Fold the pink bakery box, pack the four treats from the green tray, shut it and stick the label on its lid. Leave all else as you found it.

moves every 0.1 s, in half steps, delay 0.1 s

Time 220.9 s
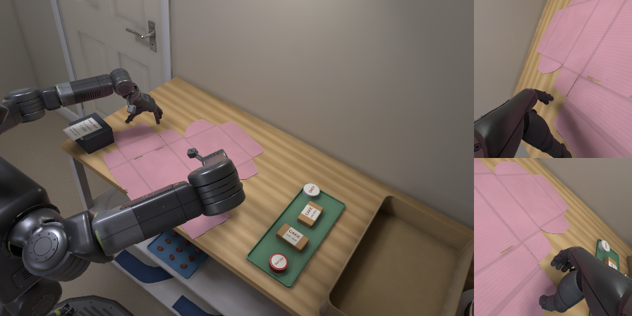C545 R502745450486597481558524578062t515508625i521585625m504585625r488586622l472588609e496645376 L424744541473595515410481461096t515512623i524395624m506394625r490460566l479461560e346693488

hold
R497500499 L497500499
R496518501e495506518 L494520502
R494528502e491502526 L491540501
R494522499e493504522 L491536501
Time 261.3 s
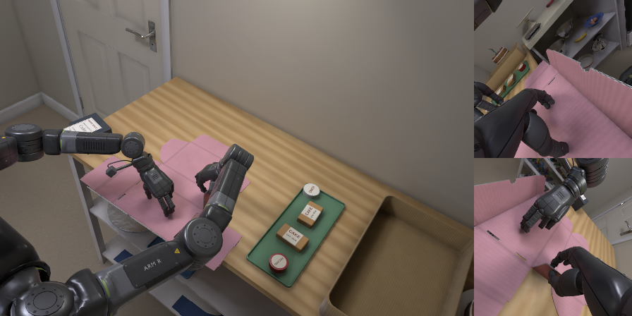C545 R496742453517598501417514554017t520555616i523569623m504606625r487607622l473601604e488688370 L452755448506600505426501567078t515500624i523405625m506409625r490460566l479461560e358700455

R484490474499506498500e536502455
R478490462 Lt501492501i501507501
R473496458498502497500 Li501508501
R471504459495500496500
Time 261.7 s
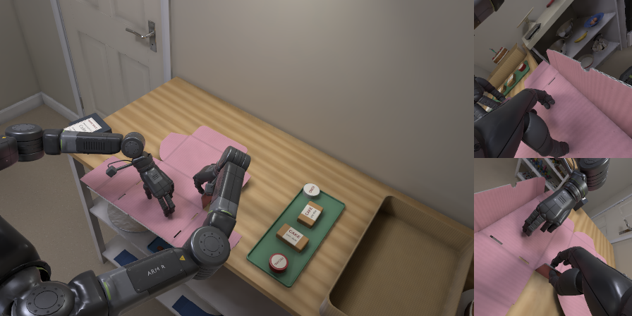C545 R494741449518598501419515556017t518556616i522570623m504606625r487607622l473601604e495689361 L452755448506600505426501567078t516500624i524406625m506408625r490460566l479461560e358701455

R469512460495500496500 Lt500491501i501508501
R472522461494500495500 Li500509501
R473530462491500491500
R474538467490500490500 Lt499490501i500510501m500499501
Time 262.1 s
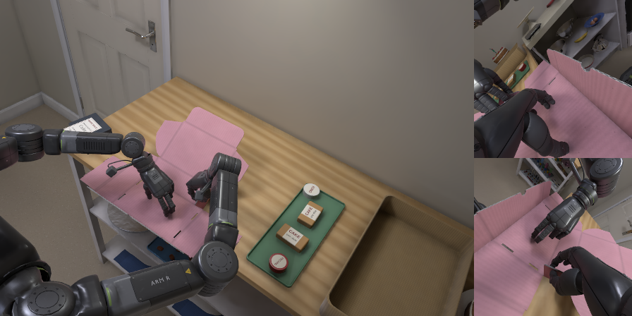C545 R489742442522598499420518557017t517557616i522571623m504606625r487607622l473601604e498691354 L452755448506600505425501567078t516500624i524406625m506408625r490460566l479461560e358701455

R478544472489500488500
R481548479489500488500 Lt500489501i500510501
R485548489489500488500 Lt500489501i500510501
R487548495489502488500 Lt500489501
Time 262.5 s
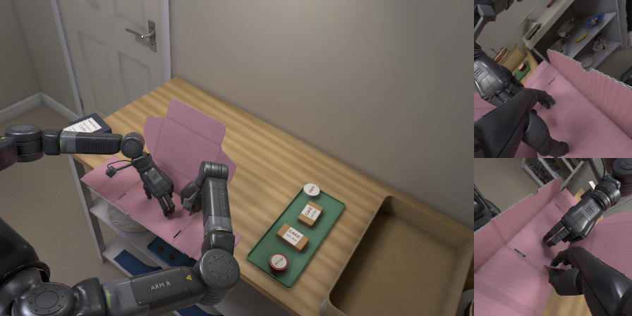C545 R484748436528596494422527556017t520556616i522571623m504606625r487607622l473601604e498693353 L452755448506600505425501566077t515500624i524407625m505408626r490460566l479461560e357701455

R490544500492502489500 Lm501499500
R496534501 Lt500488501
R500534497492500496500i500492499m499502501 Li500510501m502500500
R505532497m500502501
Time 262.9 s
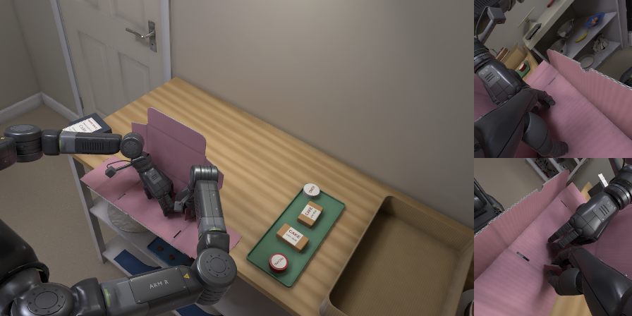C545 R482751437532594493423530557015t521556617i522571623m504601624r487607622l473601604e497694354 L452755448506600505425501566077t514499624i523408625m506407626r490460566l479461560e357701455

Lt501488501i501510501
R507530495491500494500
Lt502488501m500501500
Rm500506501 Lt502490501i501508501m500499500
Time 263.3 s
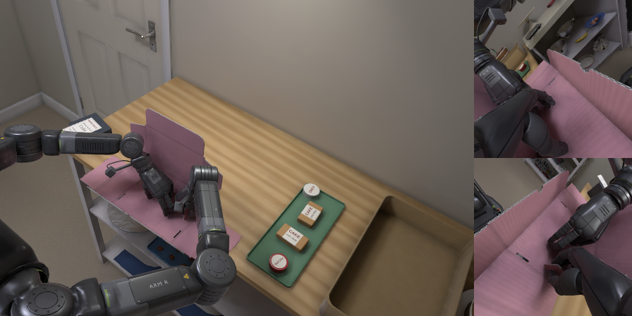C545 R481751437532595493423530556015t521556616i522572624m504600624r487607622l473601604e497694354 L452755448506600505425501566077t514499624i523408626m507407626r490460566l479461560e357701455

Rm501506501 L489506508498502504500t502496502i501502502m500493500e493492505
Rm501507501 L480466514498504504500t502497502i501501502m500492500
Rm502507501 L460428523493492505500t502500501i502500501m499494499
L438402534490474503500t500507499i500495499m499499499
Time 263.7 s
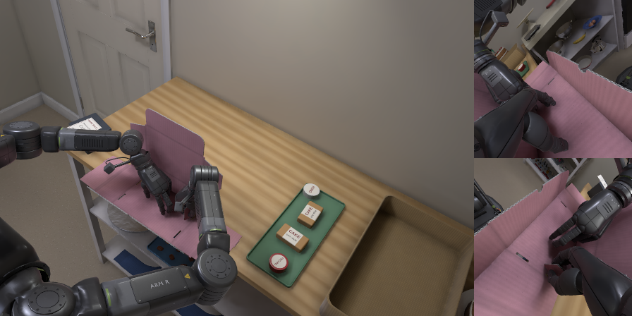C545 R482751437531595493423530556014t521556616i522572624m504600624r487607622l473602604e497694354 L448749450504600503425501566077t516496626i524408627m507400626r490460566l479461560e354697457

L411416551490458503500t499508498i499494498
L396438568492452499500t499508498i499494498m500501500e372466517
R505530494489500491500 L392460583493452497500e369468505
R505530494487500489500 L393470591495452496500t500502500
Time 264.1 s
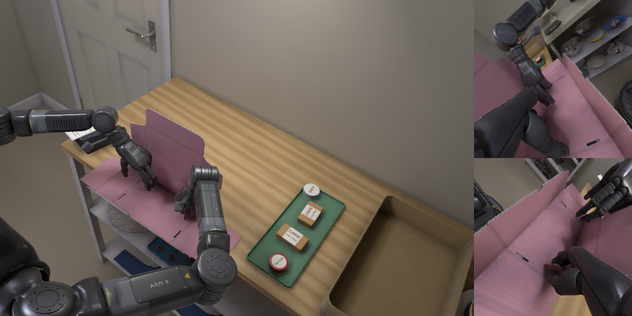C545 R482751437532595493423530556014t521556616i522572624m504600624r487607622l473602604e497694354 L429735462504600499409504541089t515505624i524401625m506401625r490460566l479461560e331690461

R505532494486502488500 L394488592497454492500
R505532494485502486500 L398508594496456488500
R507534493485502486500 L403532598497460482500
R507536493485500486500 L410548598497466478500
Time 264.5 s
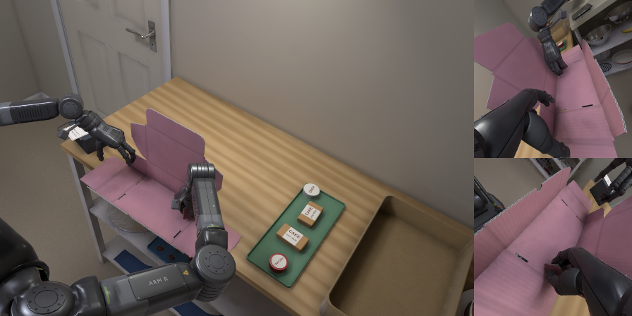C545 R481751437536593490425535556014t521556616i522572624m505599623r487607622l473602604e496693356 L409735481513599499402513512090t515505625i524401625m506401625r490460566l479461560e309689456

R509536491486500488500 L433560596498476477500
L463564590499486478500
L489550564500494486500
L500526532
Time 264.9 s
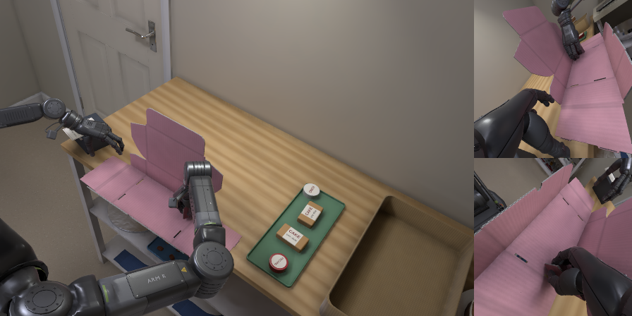C545 R481751438538592489425537556014t521556617i522572624m505598623r487607622l473602603e496693357 L399747497527596499404527500090t515505625i524401625m506401625r490460566l479461560e305696452

Rm498506502
Rm497506501
Rm496507501
Rm496506501
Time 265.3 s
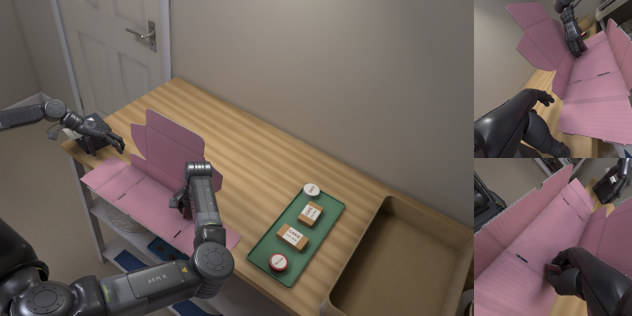C545 R481751438537592489425537555014t521556617i522572624m504598623r487607622l473602603e496693357 L399747498528596500404528500090t515505625i524401625m506401625r490460566l479461560e305696452

Rr501499500 L506500501500500500500
Rm496505502 L508500501e500492503
L510502503e502494503
hold
hold
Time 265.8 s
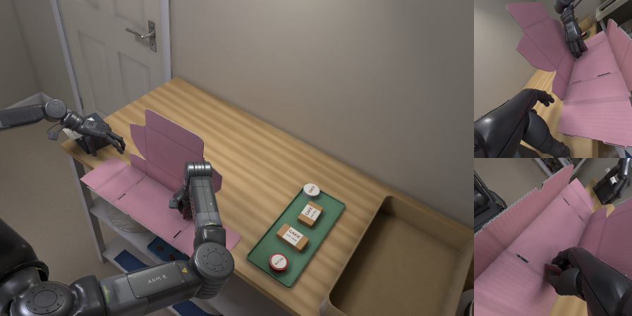C545 R481751437537592490425537555014t521556617i522572624m503598622r487607621l473603603e496693356 L400747498528596500404528500090t515505625i524401625m506401625r490460566l479461560e306696453

hold
L528504522
L554508538
L571510521
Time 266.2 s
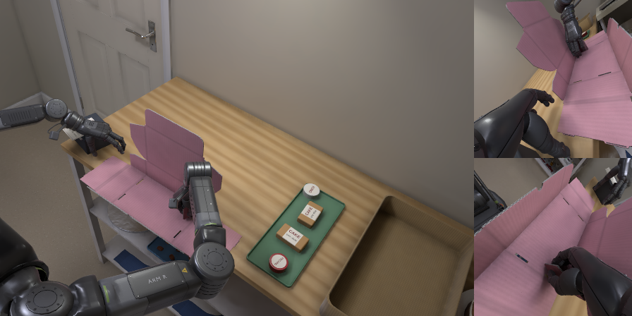C545 R481751437538592490425537556014t521556617i522572624m501597623r487607621l473603603e496693356 L402748501528596500404528500090t515505625i524401625m506401625r490460566l479461560e312697455

L567510487
L542508458
L513504446
L487502440502498499500
